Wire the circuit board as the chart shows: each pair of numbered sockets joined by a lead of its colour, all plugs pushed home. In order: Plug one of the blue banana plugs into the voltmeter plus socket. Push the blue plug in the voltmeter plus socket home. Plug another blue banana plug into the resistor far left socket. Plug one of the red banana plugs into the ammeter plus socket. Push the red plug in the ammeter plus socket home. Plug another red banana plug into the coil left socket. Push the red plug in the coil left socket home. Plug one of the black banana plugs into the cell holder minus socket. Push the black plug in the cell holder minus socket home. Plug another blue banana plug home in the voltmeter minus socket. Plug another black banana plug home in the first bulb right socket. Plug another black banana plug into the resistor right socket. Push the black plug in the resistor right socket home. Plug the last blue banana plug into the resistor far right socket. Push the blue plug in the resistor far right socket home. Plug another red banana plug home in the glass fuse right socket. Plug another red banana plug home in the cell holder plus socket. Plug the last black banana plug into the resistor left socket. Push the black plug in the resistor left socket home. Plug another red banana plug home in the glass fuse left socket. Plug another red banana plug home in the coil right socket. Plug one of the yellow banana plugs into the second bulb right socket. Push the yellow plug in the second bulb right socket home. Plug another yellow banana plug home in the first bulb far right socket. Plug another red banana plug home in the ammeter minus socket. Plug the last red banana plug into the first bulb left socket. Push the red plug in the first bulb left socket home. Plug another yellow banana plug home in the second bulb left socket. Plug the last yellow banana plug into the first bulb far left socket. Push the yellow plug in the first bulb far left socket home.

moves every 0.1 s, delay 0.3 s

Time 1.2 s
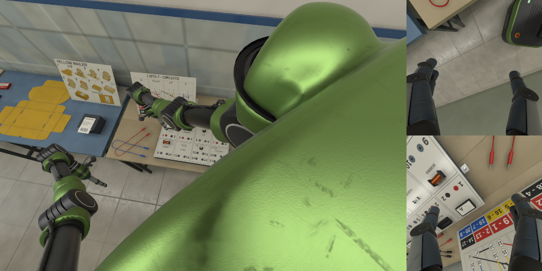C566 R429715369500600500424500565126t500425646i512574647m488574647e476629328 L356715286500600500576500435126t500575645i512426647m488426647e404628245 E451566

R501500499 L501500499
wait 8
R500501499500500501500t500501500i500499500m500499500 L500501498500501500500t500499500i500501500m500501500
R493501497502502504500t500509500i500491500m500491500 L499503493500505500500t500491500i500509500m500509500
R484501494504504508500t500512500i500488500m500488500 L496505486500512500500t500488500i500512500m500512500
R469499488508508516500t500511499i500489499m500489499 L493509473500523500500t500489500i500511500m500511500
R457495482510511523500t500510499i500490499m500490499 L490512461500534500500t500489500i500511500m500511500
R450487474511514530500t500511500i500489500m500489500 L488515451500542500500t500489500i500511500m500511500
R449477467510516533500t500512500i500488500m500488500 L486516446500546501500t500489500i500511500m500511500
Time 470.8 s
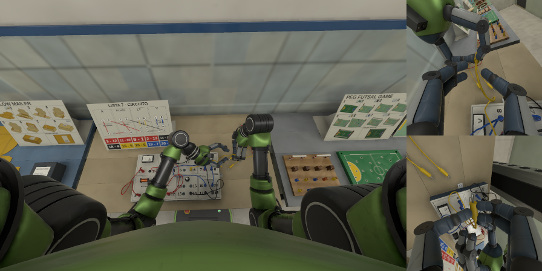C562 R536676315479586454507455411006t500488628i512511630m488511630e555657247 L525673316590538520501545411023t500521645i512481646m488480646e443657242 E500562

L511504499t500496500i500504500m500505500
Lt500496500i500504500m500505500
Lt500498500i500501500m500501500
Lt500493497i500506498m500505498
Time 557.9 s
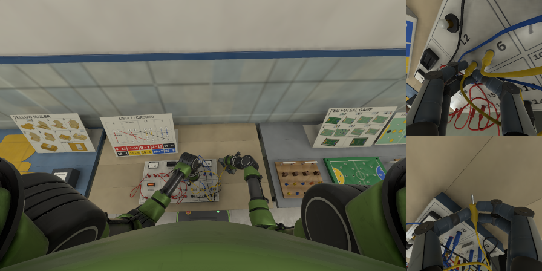C562 R535745322485599502580514441007t500487630i512511629m488512630e554656232 L473743308464592514564535432000t500505640i512480648m488498641e442657241 E500562

R543474506492508495500 L499471499t500509505i500503499m500490504
R539462510492506493500 L498463500501500499500t500507503
R530452513494503491500 L497459500502500498500t500507501i500500499m500494501
R517444516496499490500 L497457500507500495500t500505501
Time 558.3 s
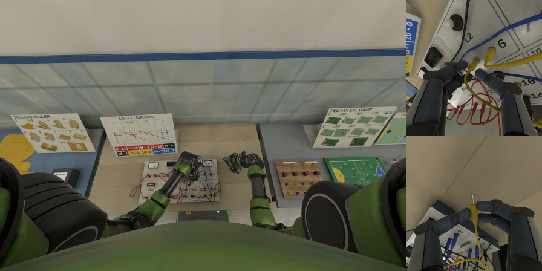C562 R544742323487599498575509435007t500487630i512511629m488512630e553656233 L473739308464592514564535432010t500512643i512480648m488489644e441657241 E500562

R505441518497495489500i500495497 L498455501512500491500m500497501
R491440519497492488500 L502453502519500486500t500501500
R480442519497491488500 L506449504524501482500
R469446519496490488500 L511447506527502480500
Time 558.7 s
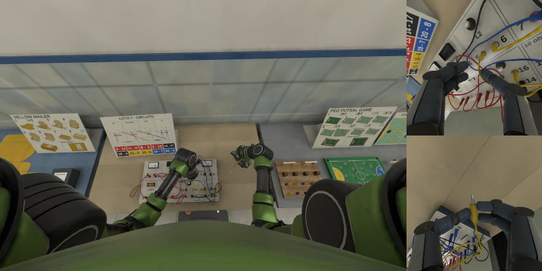C562 R553726327496600492574498432007t500487630i512511629m488512630e553657235 L473725308468593518565535433023t500522646i512481646m488482646e439657236 E500562

R462451519494489488500 L515445508528504479500
R455456520492490486500 L521445509528506480500
R449462520489491485500 L527447511527507481500
R445469519487493484500 L533452513527509482500
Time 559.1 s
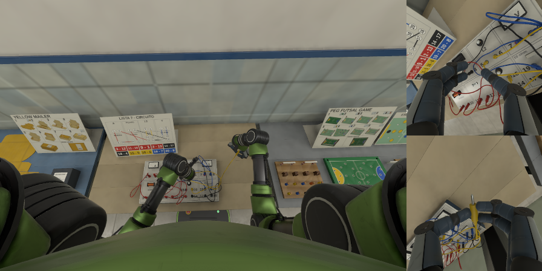C562 R547708333510599489579485441007t500487630i512511629m488512630e555657242 L475709310486590542572538442023t500521646i512481646m488481647e432653222 E500562

R445476518486494484500 L538458516526509483500
R452483514487496486500 L543467521525509484500
R463489510490497489500 L546474525523509485500
R477494506493499494500 L548483529521508486500
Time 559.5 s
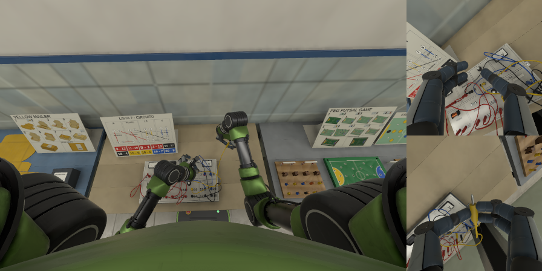C562 R531695339529594479580465452007t500487630i512511628m488512630e552657258 L485691315508574567575539447023t500521646i512481646m488481647e426649212 E500562

L547490530519507488500
L541501527516505491500
L532511523512503493500
L521518515
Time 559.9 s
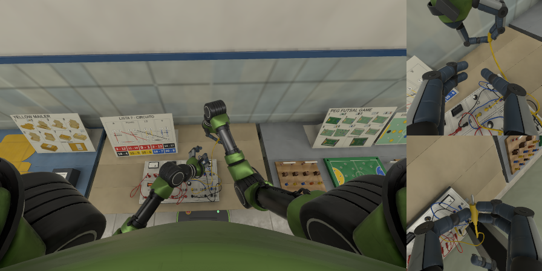C562 R520691342540586470576450459007t500487630i512511628m488512630e544653273 L500682323525552581577540450023t500521646i512481646m488481647e424649214 E500562

L511519509
L505515504501501499500
R500501499 L502510501
hold
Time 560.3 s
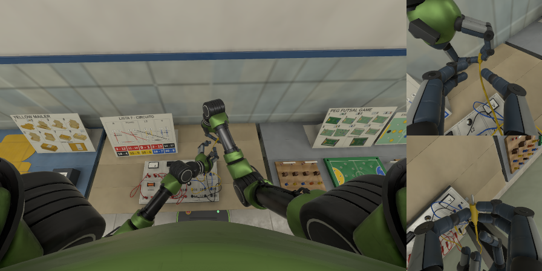C562 R519691342540586469576450459007t500487630i512511628m488512630e543652274 L510685331531540586579540453023t500521646i512481646m488481647e426652222 E500562

hold
hold
hold
hold
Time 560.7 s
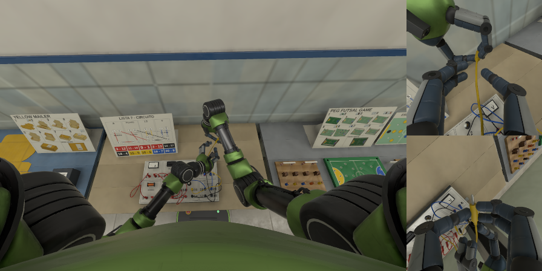C562 R519691342540586470576450459007t500487630i512511628m488512630e543652274 L511687332532539586578540453023t500521646i512481646m488481647e427653223 E500562

hold
R500500499
R500500498
hold
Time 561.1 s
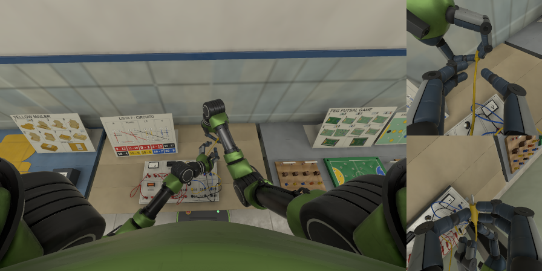C562 R519691342540586469576450459007t500487630i512511628m488512630e543652274 L511688332532539586578540453023t500521646i512481646m488481647e427653223 E500562

hold
hold
hold
hold
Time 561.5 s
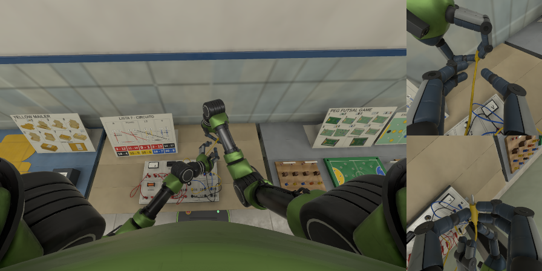C562 R519691342540586470576450459007t500487630i512511628m488512630e543652274 L511688332532539586578540453023t500521646i512481646m488481647e427653223 E500562

hold
L503501502
L505502506
L509504512
Rt500505498m500495498 L512505515t500496500i500504500m500505500
L512505516t500495500i500505500
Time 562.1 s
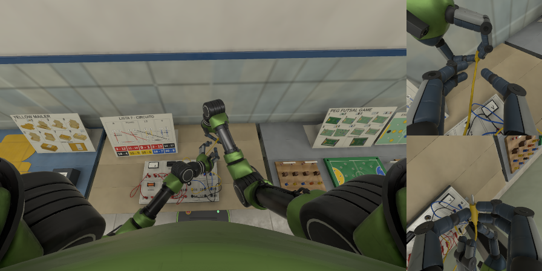C562 R519691342540586470576450459007t500487630i512511628m488512630e543652274 L511688332532539586578540453023t500521646i512481646m488481647e427653223 E500562

L510504513t500495500m500506500
L507503508t500495500i500505500m500505500
L504502504t500499500i500501500m500501500
Lt500493497i500505498m500505498
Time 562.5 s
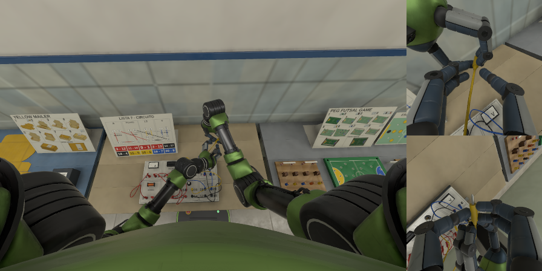C562 R519691342540586470576450459007t500487630i512511628m488511630e543652274 L514689337532539586578540453016t500517646i512484647m488485647e431654227 E500562

Lt500499500i500503500m500502500
Lt500493497i500505498m500506498
Rt500505498i500497499m500497499 Lt500486494i500511496m500510496
Rt500502499i500499499m500499499 Lt500480490i500515493m500514493
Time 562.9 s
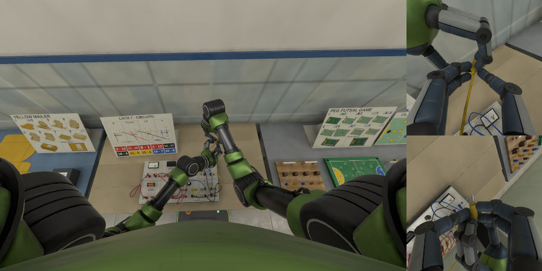C562 R519691342540586469576450459007t500487630i512511628m488511630e543652274 L516689338532539586578540453008t500513645i512487646m488489646e432655230 E500562

Rt500499500i500501500m500501501 L500500500501500500500t500488495i500511496m500506497
Rt500498499i500502499m500503501 Lt500496499i500508498m500498502
Rt500497500i500503500m500504502 Lt500500501i500506498m500494503
R501502499t500496499i500504500m500506501 L500500499
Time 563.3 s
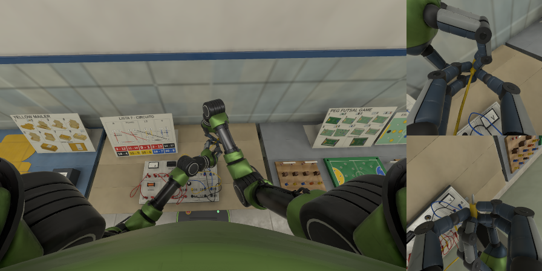C562 R519691342540586469576450459008t500486631i512511629m488511629e543652274 L516690339532539586578540453000t500509643i512488646m488498642e433655230 E500562

Rt500495500i500505502m500508502 Li500504498m500496501
Rt500497499m500508502 Lt500499499i500503499m500497501
Ri500503502m500507502 Li500502499
Ri500502501m500502501 Lm500498501
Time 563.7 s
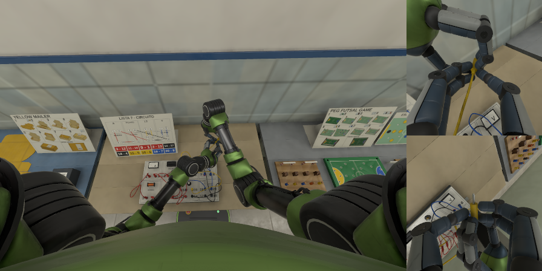C562 R519691342540586469576450459015t500482630i512515628m488514629e543652274 L516689339532538587578541453003t500511645i512489646m488495644e432655230 E500562

Rm500499500 Lt500497499i500504499m500500501
R500499500 L500501498t500493498i500507498m500504499
R499498501 L499500497t500489496i500511496m500508497
R498493504 L496499494t500489495i500511495
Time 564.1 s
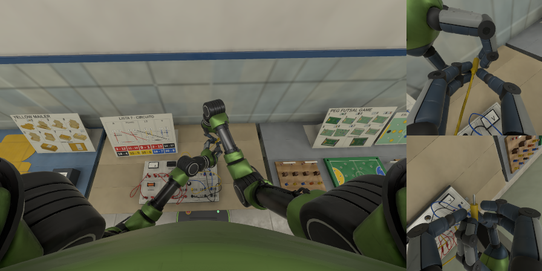C562 R519691342540586469576450459023t500480630i512518630m488521631e543652274 L516689339532538587578541453005t500512645i512488646m488492645e432655230 E500562

R500490507t500496500i500505500m500503500 L493499489499500500500t500490496i500513495m500505498
R509488507t500491500i500509500m500508500 L490501479496500501500i500514494
R522491504 L486503469491499501500t500492497
R541497498 L482508457485498503500m500503499
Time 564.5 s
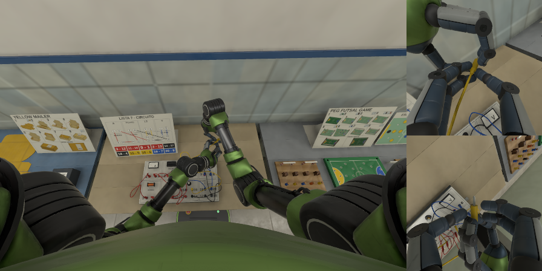C562 R519690343540586469576450459022t500480629i512519631m488520631e543652275 L515689338532538587578541453000t500508644i512488647m488498644e432655229 E500562

R558505492 L479513448479497504500
R571510488i500501500 L474518443475495506500
R576513485 L469521441472493508500t500490495i500516493m500504498
R575514485 L464524443471490510500t500487494i500518492m500506497
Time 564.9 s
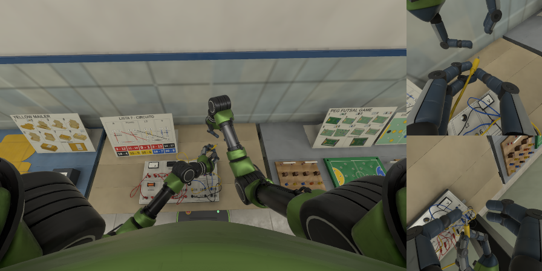C562 R527687344540586470577450459039t500471630i512527631m488527631e545652276 L511690327531548582578536449000t500509644i512488647m488499643e428653224 E500562

R569513486 L460527446470487512500t500484492i500520491m500508496
R556511489 L457531450470484515500t500482491i500523489m500509495
R540508492 L457535455470482518500t500480489i500525488m500511494
R523505495 L461542461470481521500t500478487i500527486m500512493
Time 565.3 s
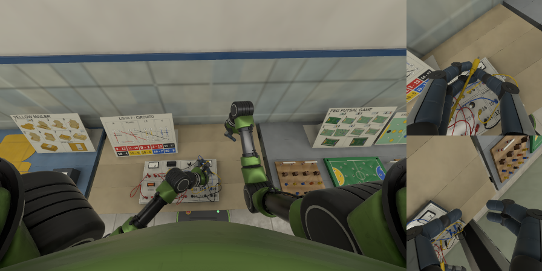C562 R551691340540587470577451459040t500471630i512528631m488528631e552655268 L500698309519573565580527446000t500508644i512488647m488500643e420649217 E500562

L466548467470480523500
L474551475472481524500i500528485
R501501500 L481549482475483523500
L488541489480487520500
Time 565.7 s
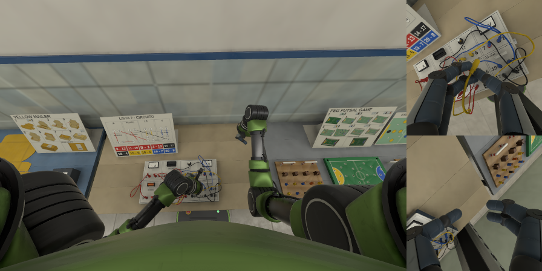C562 R564693338540587469577450459040t500471630i512528631m488528631e555656264 L486710293493592538585526453000t500507643i512488647m488502642e417648216 E500562

L492531493485491515500t500484492i500524488m500507496
L496519496491494509500t500486493i500516493m500503498
L498511497495497505500t500491496i500513495m500499500
L499505498
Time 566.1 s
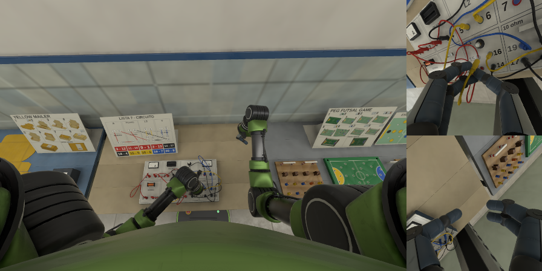C562 R565693338540586470576450459040t500471630i512528631m488528631e555656263 L479724287468594511585534460000t500507643i512488647m488502642e425653225 E500562

Lm500501499
hold
hold
L500503501498500500500
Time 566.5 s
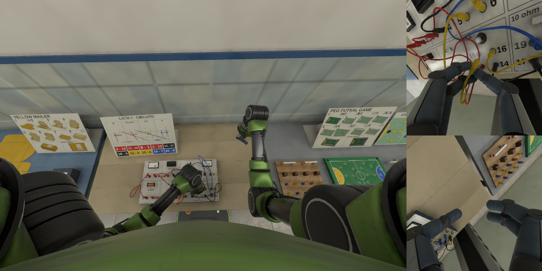C562 R565693338540586470576450459040t500471630i512528631m488528631e555656264 L478728286459591502584538462000t500507643i512487647m488500643e429654229 E500562

L500506501496500499500
L499511502493500499500
L499515503491500499500
L497516503491500499500
L495516502493500499500
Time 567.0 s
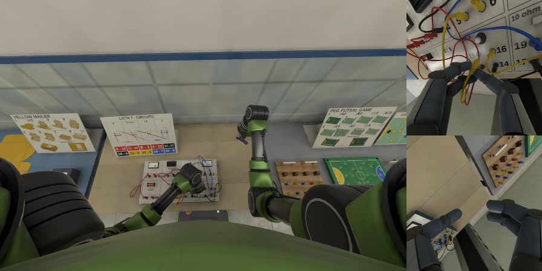C562 R565693338540586470576450459040t500471630i512528631m488528631e555656264 L478730286460591499584537461000t500507643i512487647m488500643e430655230 E500562

L490512501
L486508501
L482504501
L480502501
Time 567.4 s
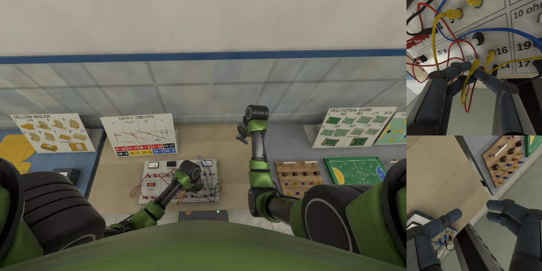C562 R564693338540586470576450459040t500471630i512528631m488528631e555656264 L477734287461591491585532457000t500507643i512487647m488500643e434656232 E500562

L480501502
L482501502
hold
L496501499
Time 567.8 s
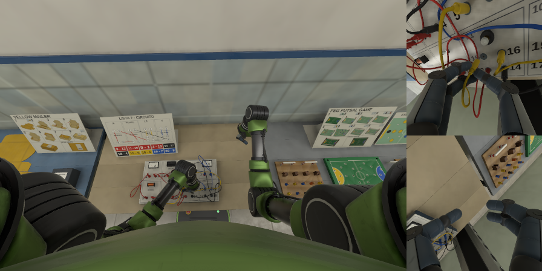C562 R564693338540586470576450459040t500471630i512528631m488528631e555656264 L471735287461592490585531457000t500507643i512487647m488500643e435655231 E500562

L506501498
L513500498
L516500497
L516500497
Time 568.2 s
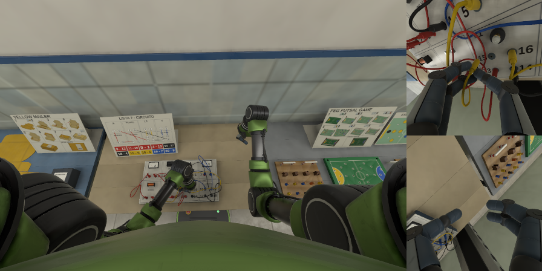C562 R565693338540586470576450459040t500471630i512528631m488528631e555656264 L468736288461591490585531457000t500507643i512487647m488500643e435655228 E500562

L512500497
L508500499
L504500499
hold
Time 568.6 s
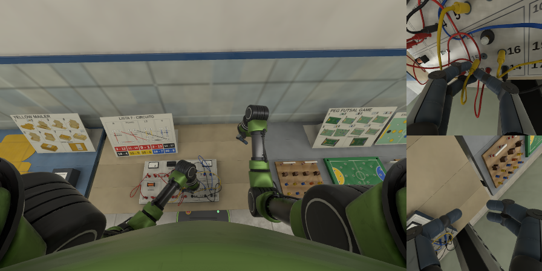C562 R564693338540586470576450459040t500471630i512528631m488528631e555656264 L473735287460591490584532457000t500507643i512487647m488500643e434655230 E500562

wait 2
L500501499500500499500
L499501499500500497500
L497501499501500494500
L495501499501500491500
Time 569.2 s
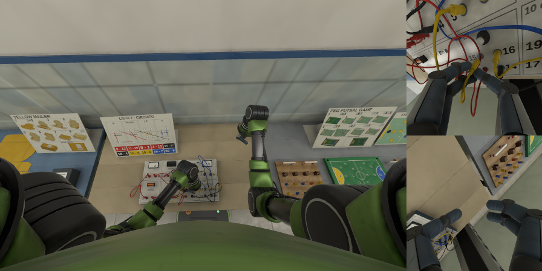C562 R564693338540586470576450459040t500471630i512528631m488528631e555656264 L474735287461591490585532457000t500507643i512487647m488500643e435656231 E500562

L494501499501500489500
L494502499501500487500
L495502499501500488500
L495502499501500490500
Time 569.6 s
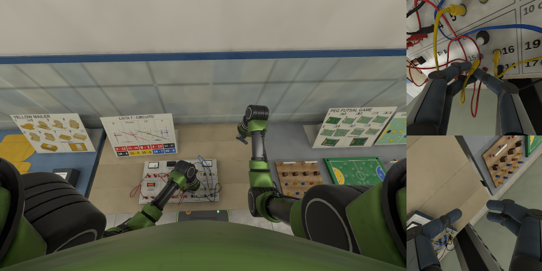C562 R564693338540586469576450459040t500471630i512528631m488528631e555656264 L474735287466593491586527457000t500507643i512487647m488500643e434655229 E500562

L497503499501500493500
L499504499
L500505499500500500500
L502505499500500502500
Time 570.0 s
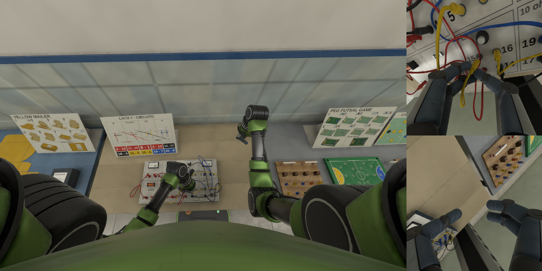C562 R565693338540586470576450459040t500471630i512528631m488528631e555656264 L472736287479597491589516458000t500507643i512487647m488500643e435654224 E500562

L503505499500500505500
L504505499500500507500
L505505500500500509500
L506505500500500510500
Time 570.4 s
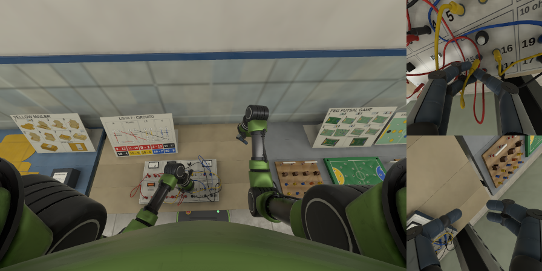C562 R565693338540586470576450459040t500471630i512528631m488528631e555656264 L472737287481598492589514458000t500507643i512487647m488500643e435654223 E500562

L505506500500500511500t500488494i500516493m500505498
L505506499500500510500t500485492i500518492m500507497
L504507499500500508500t500483491i500521491m500509496
L503508499499500506500t500481489i500523490m500510495
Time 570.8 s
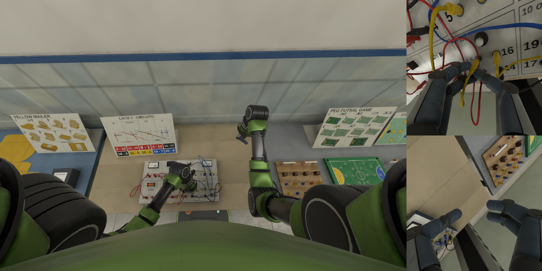C562 R565693338540586470576450459040t500471630i512528631m488528631e555656264 L473738287472596492588522458000t500507643i512487647m488499643e434655227 E500562

L502508499t500479487i500525488m500512493
Lt500478486i500526487m500512493
L501505499500499501500
hold
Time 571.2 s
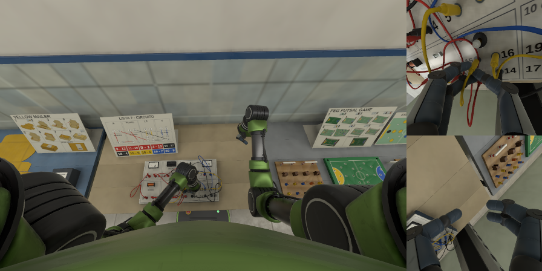C562 R564693338540586470576450459040t500471630i512528631m488528631e555656264 L474739287463593492585530457000t500506643i512487647m488501642e434655231 E500562

hold
hold
L499503499
L499501499
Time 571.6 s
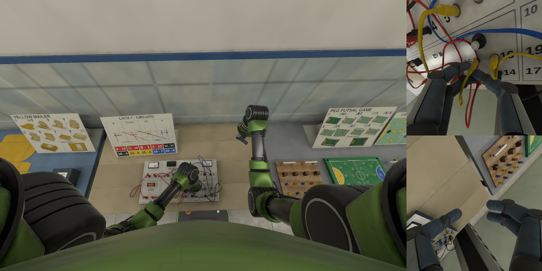C562 R564693338540586470576450459040t500471630i512528631m488528631e555656264 L475740287461592492585532458000t500505642i512486647m488501642e435656232 E500562

L499498499
L499494499
L499490500
L500487500t500483491i500523490m500508496
L501484500t500489495i500518493m500504499
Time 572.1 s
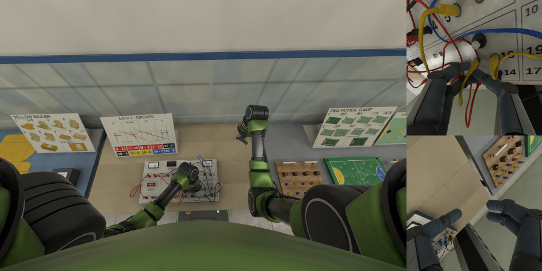C562 R564693338540586469576450459040t500471630i512528631m488528631e555656264 L475739287461592492585532458000t500505642i512486647m488501642e435656232 E500562

L501484501t500493498i500515495m500501500
L503486502m500501500
L506489503t500492496
L509496504
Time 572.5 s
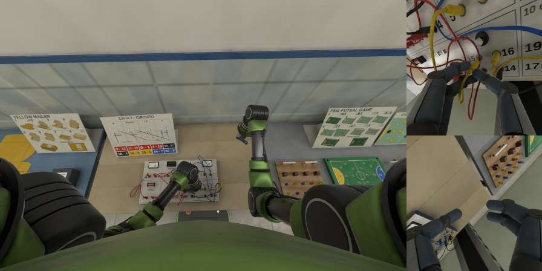C562 R564693338540586470576450459040t500471630i512528631m488528631e555656264 L475736287461592491585532458000t500505642i512486647m488501643e434655231 E500562

L510502505
L508508504
L505511502
L502511500
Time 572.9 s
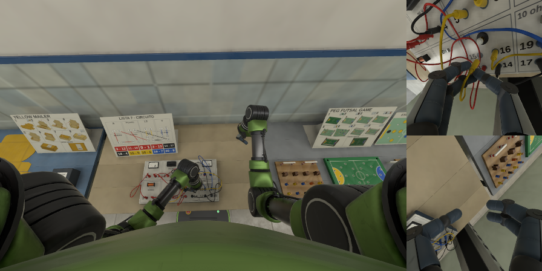C562 R565693338540586470576450459040t500471630i512528631m488528631e555656264 L476731288461592491585532458000t500506643i512486648m488500643e434656232 E500562

L501508500
hold
Lt500489495i500516493m500504498
Lt500487494i500519492m500506497
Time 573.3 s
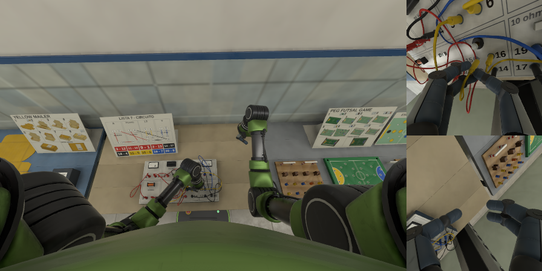C562 R564693338540586470576450459040t500471630i512528631m488528631e555656264 L478734289461592491585532458000t500506643i512486648m488500643e436656234 E500562

Lt500484492i500521491m500508496
Lt500482490i500523489m500510494
Lt500480488i500525488m500511493
Lt500478486i500528486m500513492
